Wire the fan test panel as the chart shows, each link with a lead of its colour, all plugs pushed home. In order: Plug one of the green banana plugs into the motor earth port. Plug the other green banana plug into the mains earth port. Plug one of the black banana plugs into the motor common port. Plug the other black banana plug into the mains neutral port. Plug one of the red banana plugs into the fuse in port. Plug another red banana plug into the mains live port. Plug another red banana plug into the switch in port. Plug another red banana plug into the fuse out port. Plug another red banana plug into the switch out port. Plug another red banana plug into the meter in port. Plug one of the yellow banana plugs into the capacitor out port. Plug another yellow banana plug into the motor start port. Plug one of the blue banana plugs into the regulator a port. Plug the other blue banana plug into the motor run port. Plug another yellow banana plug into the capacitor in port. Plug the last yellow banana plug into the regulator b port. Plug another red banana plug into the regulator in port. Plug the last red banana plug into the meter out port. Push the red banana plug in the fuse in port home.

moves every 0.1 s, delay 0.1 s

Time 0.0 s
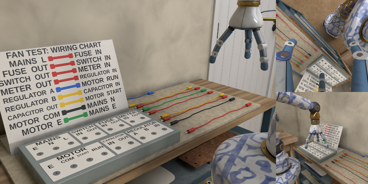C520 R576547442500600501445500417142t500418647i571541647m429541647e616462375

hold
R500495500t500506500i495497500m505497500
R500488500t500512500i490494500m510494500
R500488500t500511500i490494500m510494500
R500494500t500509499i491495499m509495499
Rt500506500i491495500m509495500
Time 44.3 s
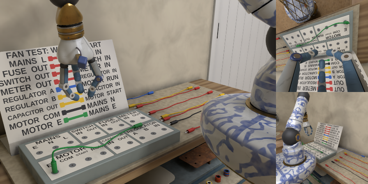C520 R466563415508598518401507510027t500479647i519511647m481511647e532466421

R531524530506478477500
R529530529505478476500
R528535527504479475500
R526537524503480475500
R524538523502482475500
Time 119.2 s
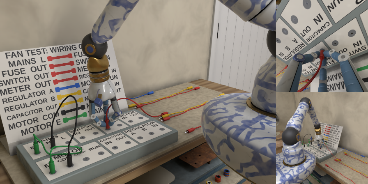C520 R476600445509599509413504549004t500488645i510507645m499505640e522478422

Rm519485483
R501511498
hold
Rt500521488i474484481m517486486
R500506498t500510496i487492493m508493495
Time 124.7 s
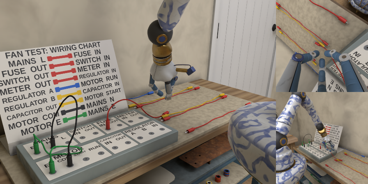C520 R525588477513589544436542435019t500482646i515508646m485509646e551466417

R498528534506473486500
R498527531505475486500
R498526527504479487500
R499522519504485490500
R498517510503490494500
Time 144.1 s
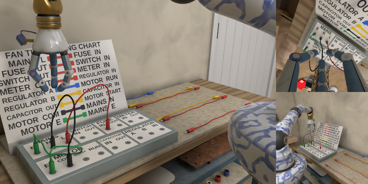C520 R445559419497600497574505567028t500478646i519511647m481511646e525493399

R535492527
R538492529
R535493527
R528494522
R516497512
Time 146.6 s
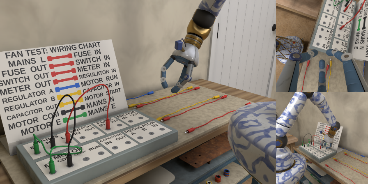C520 R532577458456582465445506583028t500478646i519511647m481511646e584461437

R537539513507477519500
R536540513508478519500
R534539513508480519500
R530535510508483517500
R524530508507486514500
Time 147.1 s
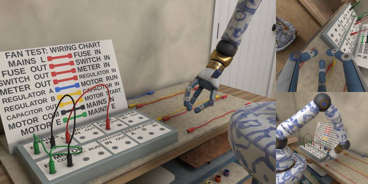C520 R550597465444571456422474556028t500478646i519511647m481511646e601481457

R515523505505490510500
R507517503503494506500
R502509501
R501503500
hold
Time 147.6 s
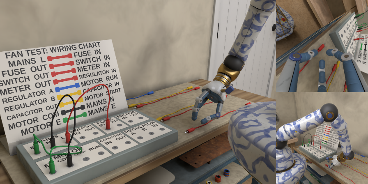C520 R554605466442567454420463547028t500478646i519511647m481511646e607490462

hold
R494503494500499500500
R488507488500498501500
R486510487500498501500
R488511489500498500500
R491512492
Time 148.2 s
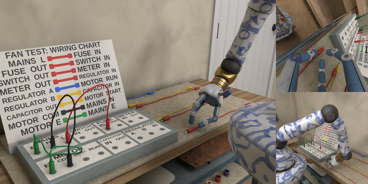C520 R551607463442566452419462545028t500478646i519511647m481511646e605492463

R494510495t500502500i497499500m502499500
R498508498t500504500i495497500m504497500e496506503
R499506499t500504501e496505502
R499506500t500503501i495497500m504497500
R499505501t500502502m503497501
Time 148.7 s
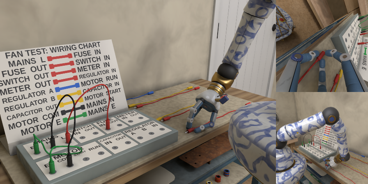C520 R548611460443566451419463545016t500485645i515509647m486510646e603495465

Rt500499500i497498498m501497499
Rt500500499i495497497m503495497
hold
Rt500502500i496498498m504496498
R499501501m503496499
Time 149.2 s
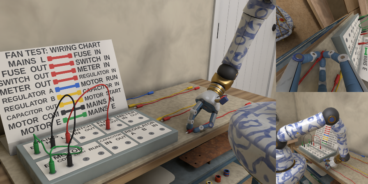C520 R548612460443566451419463545009t500487644i509505644m489509645e603496465

R497490500500500501500
R494478498499501503500
R487470490497502504500i501500501m502496499
R478469482496502505500t500501500m501497499
R474479479496501505500
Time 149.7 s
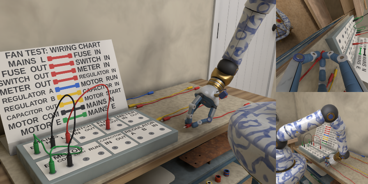C520 R544603457440563451421461547009t500486645i508504644m488508646e604489461

R475490480496501504500t500502499m502497498
R480499485497501503500t500503499
R486503489
R493503494
hold
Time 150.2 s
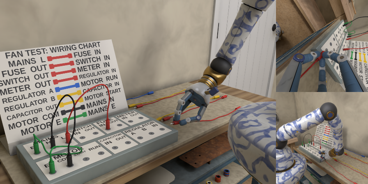C520 R534599449436558449423459550009t500486646i508505644m488508646e602489462

hold
hold
R498505499
R496509498t500502499m502498499
R496509498t500501500i501501501m502498500
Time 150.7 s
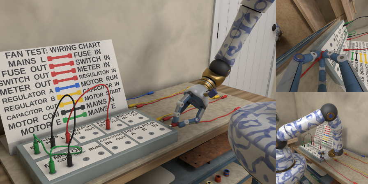C520 R533602448436557449423459550009t500486646i508505644m488508646e602492463

R498506499m501499500
R499505499m500498500
R499506500m499498500
R500506500
R500506500t500500499
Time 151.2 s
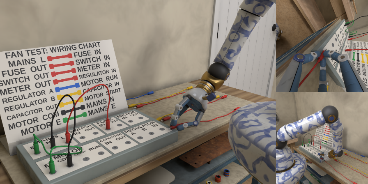C520 R532603448436557449424459550011t500487646i512507646m490510646e601493464

R500506500t500499500
R500506500
Ri495498498m498497500
hold
Rm500499500
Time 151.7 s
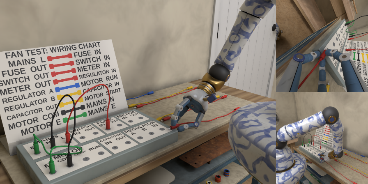C520 R533604448436557449424459550015t500486646i517509648m489507646e602495464

hold
hold
Rt500504498i487493495m505496497
R500501500
R500495500
R501488501t500503499m505498498
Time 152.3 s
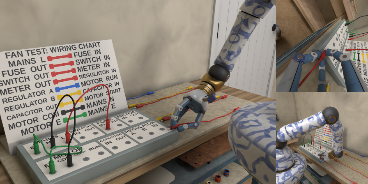C520 R533604448436557449424459550013t500487645i517509648m489506645e602494464

R502482501t500504498m507498497
R502479501t500506498m509497496
R500484501t500507497i491495496m509496495
Ri490494495m510495495
R500499500t500507496i489494494m511494494
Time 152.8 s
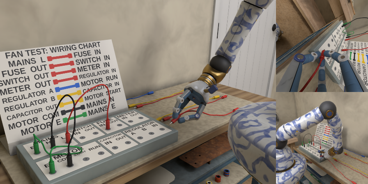C520 R533596449436558449424459550009t500488645i512507647m490505645e602487461

Rt500508496i488493493m511493493
Ri487493493m511493493
R500499500
R498489500503499499500e494485492
R495476499507499496500
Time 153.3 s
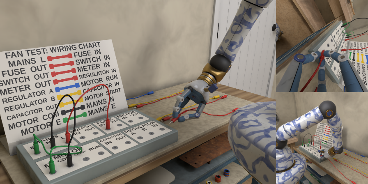C520 R533596449436558449423459550008t500488645i512506647m490505645e602485459

R480471493513497492500
R461475487519495489500t499509495
R446484483522494486500t499510495i487493492m512492492
R442490480523494485500t499510495
R443494477522493484500t499511494i484491491m514491491
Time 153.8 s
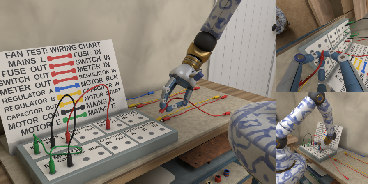C520 R516585444452580465413462532008t500489645i512506646m490504645e580465440

R445495474521493485500t499513493i483490489m516490489
R445495470521492484500t499513493e439494435
R447496466521492483500t499513492e442503432
R447497465522492482500t499513492
R447498466521492482500t499513493
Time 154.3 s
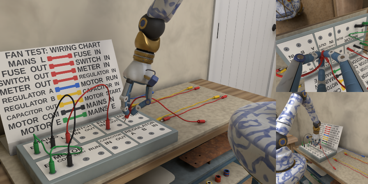C520 R491583431477597490403478510007t500489645i512506646m490504644e555462414

R445499476520492481500t499513493
R444499493519492481500t499513493
R450502512515493485500t500512494i480489487m517492490
R460507529509496491500
R476516530504499496500
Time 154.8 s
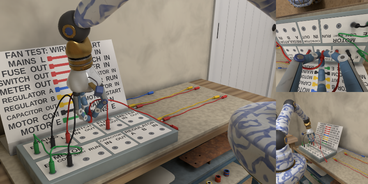C520 R462582424508597522401510493007t500489645i512506646m490504644e527489393

R490526518502500499500
R499527505
R502521500
R503513500t500508496i485492492m511495494
hold
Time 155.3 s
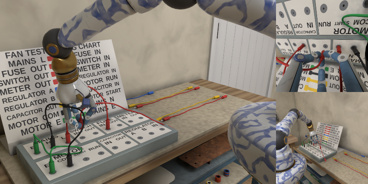C520 R458593430510596525401512493007t500489645i512506646m490504645e523499395

R501501500
Ri485492491
hold
R500501500498500500500
R500502499496500500500
R500504499
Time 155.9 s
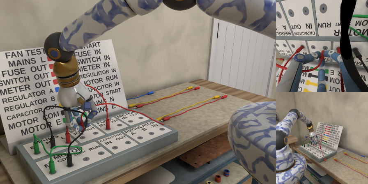C520 R458594430510597523401512493008t500488645i512506647m490505645e523499396

R500504499498500500500
R500504500
R501505501
R501506500
R500507500
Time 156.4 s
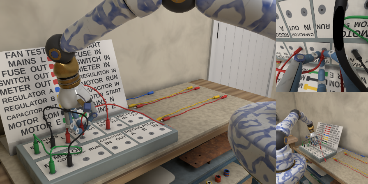C520 R458596430510597521401512492008t500488645i512506647m490505645e523500397

R500506501t500510495i484491490m514493492
R500504501t500511494i482490488m516492490
Rt500513493i480489487m518492489
hold
hold
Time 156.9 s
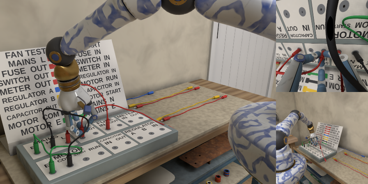C520 R458598430510597521401511492007t500489645i511506646m490504645e522501397

R501505501t500516491i477487484m521490486
R501507501t500521487i471484477m527486479
R500509501t500522486i470483476m528486478
R500511501
R501512501
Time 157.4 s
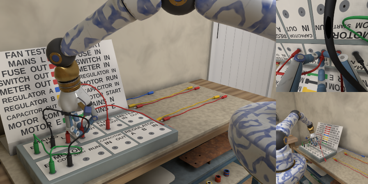C520 R458598429509597521401511492006t500489644i511506646m490504644e522502397

R501512501i470483475
R501511501i470483476
hold
R501510501
hold
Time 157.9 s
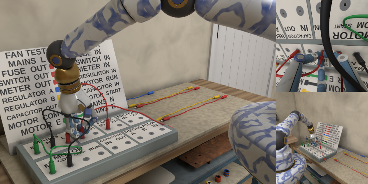C520 R458600430509597521401511492006t500489644i510506645m490503644e522503397

R501509500t500521487i471484477m528487479
R501506500t500514492i479488485m520491487
R501502501t500501498i495497496m505500497
R502501501t500491502i507504501m493506502
R502501501t500489502i508505501m492507502
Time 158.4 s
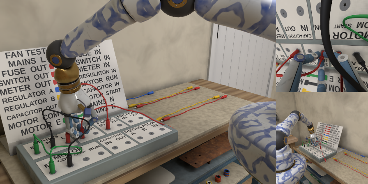C520 R458599430510597521401511492008t500488644i511506645m489504644e522502397

R502499501t500490503i509505502m491508503
R501497501t500496501i505503501m496504501
R500496500500496499500i501501500m499501500
R500497499500493498500t500501500i499500500
R498498494
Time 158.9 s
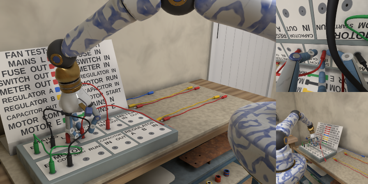C520 R459599430510597521401512490029t500478647i520511646m481512646e522501397

R496499487m500499500
R498500476
R504499468
R515497464
R524493465
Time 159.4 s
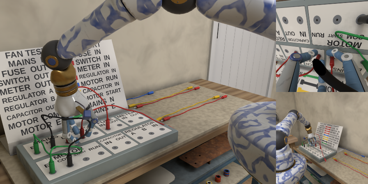C520 R459598419510597521402513486027t500478647i519511646m481511646e523497390

R523480471
R517466479
R510458488
R505459494
R502474497
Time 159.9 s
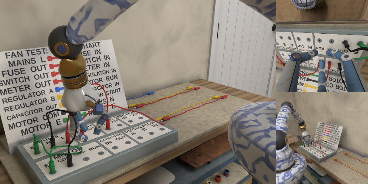C520 R468584408510597521402513486027t500478647i518511646m481511646e531480384

hold
R500499500
hold
Rt500501499
R505496504499499500500t500502499i498499499m502500499
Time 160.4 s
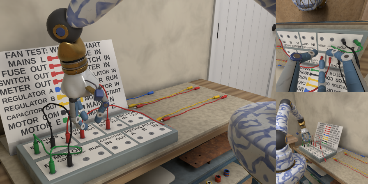C520 R468580407510597521402513486027t500479647i518511646m481511646e532479384

R512490509498497500500t500506498i494496498m506497498
R525488519497495500500t500501500i499499500m501500500
R537491528496493500500t500503499i496497499m504498499e523472514
R545495534496491499500t500498501i502501501m499501501
R548498535496490499500
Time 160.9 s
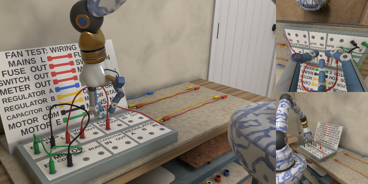C520 R482576418508598517404512475019t500482646i515508645m485509645e542467390

R548502535496491499500
R547507535495491500500m499500501
R546512535495491500500
R545516534496490500500
R545520533496490500500
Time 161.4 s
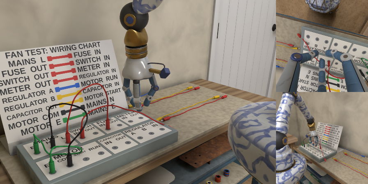C520 R506580436505599511410509458023t500481646i517510646m483510647e553460403

R544523532496490500500
R543527531496491500500
R541528530496491500500
R536527527496491501500
R530523523497492501500
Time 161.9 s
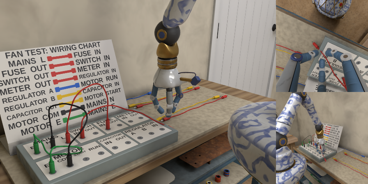C520 R526593451504600505417506444023t500481646i517510646m483510647e558462417

R521520515498495501500
R511517508499497500500
R505512503
hold
R500500500500500500500
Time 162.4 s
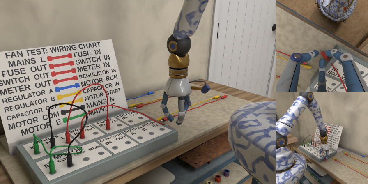C520 R534601456503600502421503438023t500481646i517510646m483510647e560467429

hold
hold
R496503501
R490509503501500500500
R488514503501500499500
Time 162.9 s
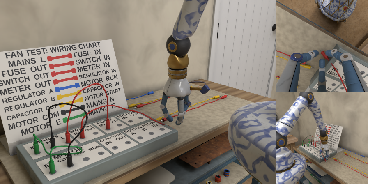C520 R533602457503600502421503438023t500481646i517510646m483510647e560467429

R490515501
R494513500
R498511500
R499509499
R498505499i500503501m499502500
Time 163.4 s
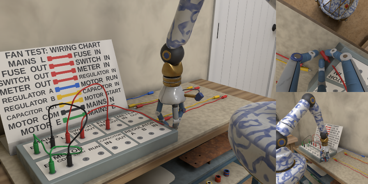C520 R529609458503600502421504438021t500481646i517507646m484508646e554474432

Rm500502500
Rt500504500i496501500m504500500
R499502499i495500500
R499502499t500505500
Rt500501500i498501500
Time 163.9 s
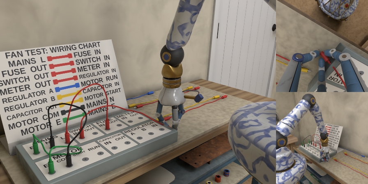C520 R529610457503600502422504438015t500485646i515506646m486507646e554474432

Rt500504499i494499498m506498498
Rt500503498
Rt500504499i494499498
hold
Rm505499498
Ri494499498
Rt500501499
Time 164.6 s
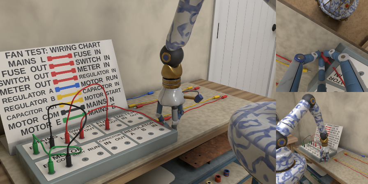C520 R529610457503600503422504438010t500488646i513506646m488506646e554474431

R500498500
R501494500
R501494501m506499498
R501496501
hold
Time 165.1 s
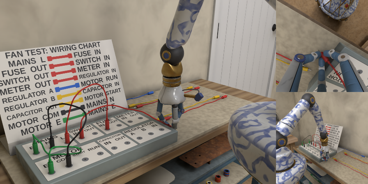C520 R529608457503600503422504438010t500489645i513506646m488506646e554473431

Ri494499497m506499497
hold
R501494501499500501500
R503485503497500504500
R502479510493500508500e533488516
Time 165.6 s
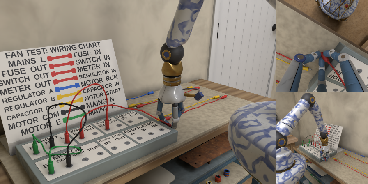C520 R529606458502600502422503438010t500489645i513506646m488506646e558471432

R498478521489500513500t500499500
R491485523488499515500
R486495516489499515500
R484502505492500510500i494500498
R487505497496500505500
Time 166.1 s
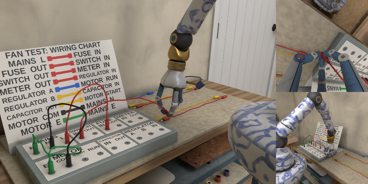C520 R525599465481597485424476439010t500488645i513505646m488506646e576473446

R492504495499500502500t500502500i495499498m505499498
hold
hold
R500500500
hold
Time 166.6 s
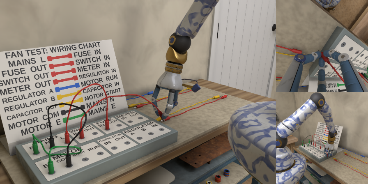C520 R522600464479596483425473440010t500489645i513506646m488506646e575474447

R498502499t500499500i496500499m504499499
R496504497i497500499m503500499
R494505496t500499500i497501499
R495504496t500499500i498500499m502500499
R496502497
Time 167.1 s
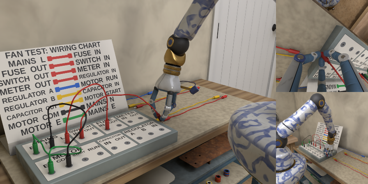C520 R520602462479596483425473440011t500488645i514506646m488506646e573476447

R497501498500500501500i498500499
R497501498
R496500497i498502500m501501500
R496499497
R496499496t500501500
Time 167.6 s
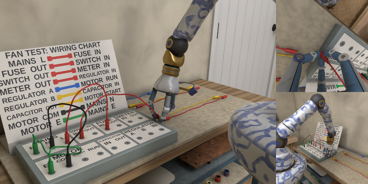C520 R519602462478596483425472440013t500485646i514506646m487506646e573476447

R496500497i499500500m501501500
Rm500501500
Ri499500500m501500500
Rt500505498
hold
